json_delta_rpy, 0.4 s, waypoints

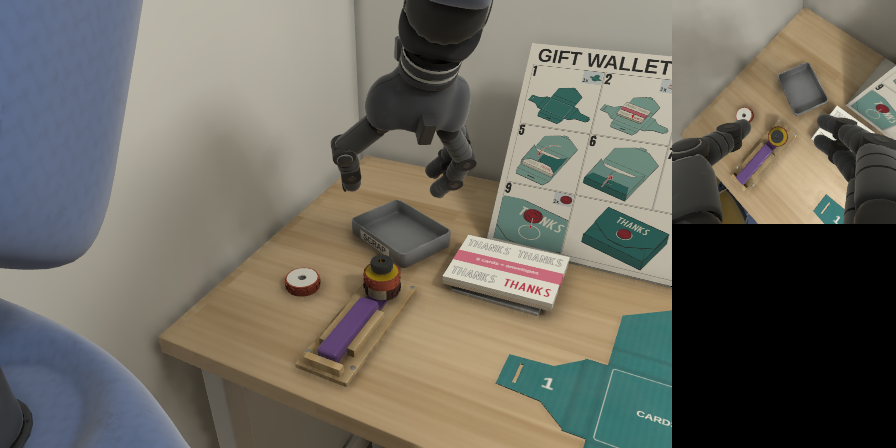R 587 192 181, 22 39 -89, 76 -64 -9, 86, tips 0 -55 177, 15 53 178, -15 53 178. Camera 33 -228 553, 61 58 -53, 66 -75 -6

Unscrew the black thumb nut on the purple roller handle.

{"arm": {"position": {"x": -18.8, "y": 2.1, "z": -26.6}, "rotation": {"roll": -13.4, "pitch": 8.6, "yaw": -20.3}, "grip": 0.58, "thumb": {"thumb_x": 0.0, "thumb_y": -0.7, "thumb_z": 0.5}, "index": {"index_x": 0.0, "index_y": 1.5, "index_z": -0.1}, "middle": {"middle_x": 0.0, "middle_y": 1.5, "middle_z": -0.1}}}
